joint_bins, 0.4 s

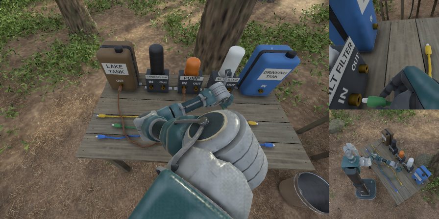R joints 43 4 106 114 -30 -62 51, 138 -639 872, 47 -48 -74, -87 -40 -29, 5, tips 14 32 125, 15 61 126, 6 45 62, -10 43 55, -22 42 50. Torso joints 752. Base. Head -53 56. Camera 95 -61 1461, 34 -44 -83, -80 -60 0

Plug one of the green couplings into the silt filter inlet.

131 133 125 119 121 132 133 0 128 128 128 128 128 128 128 128 128 128 128 128 128 128 128 128 128 128 128 128 128
